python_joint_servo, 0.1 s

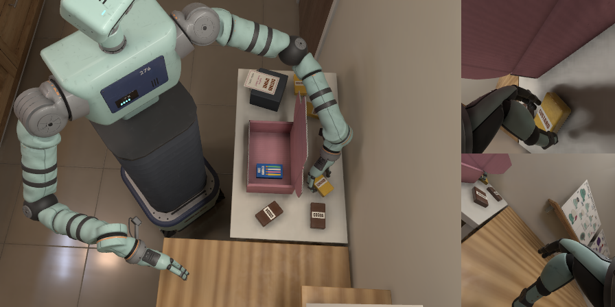R joints 17 36 -14 115 53 -68 19, 503 -202 130, 33 6 -94, 80 51 32, 81, tips 13 -10 103, 18 89 104, 3 90 105. L joints 41 58 -47 68 121 -57 -87, 549 354 28, 42 11 -90, -5 99 9, 55, tips 13 -5 104, 18 -73 105, 3 -74 106. Torso joints 307. Base. Camera 688 -136 1250, -30 23 -92, 60 80 1
right.servo_j([0.305, 0.629, -0.246, 2.011, 0.930, -1.195, 0.333])
right.gripper.move(0.081)
right.move_thumb(0.013, -0.010, 0.103)
right.move_index(0.018, 0.089, 0.104)
right.move_middle(0.003, 0.090, 0.105)
left.servo_j([0.714, 1.020, -0.825, 1.183, 2.119, -0.988, -1.510])
left.gripper.move(0.055)
left.move_thumb(0.013, -0.005, 0.104)
left.move_index(0.018, -0.073, 0.105)
left.move_middle(0.003, -0.074, 0.106)
torso.move(0.307)
base.move(0.000, 0.000, 0.000)

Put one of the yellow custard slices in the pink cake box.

right.servo_j([0.305, 0.629, -0.245, 2.012, 0.930, -1.195, 0.333])
left.servo_j([0.711, 1.004, -0.823, 1.162, 2.114, -0.983, -1.527])
left.gripper.move(0.046)
left.move_thumb(0.013, -0.010, 0.104)
left.move_index(0.018, -0.068, 0.105)
left.move_middle(0.003, -0.069, 0.106)
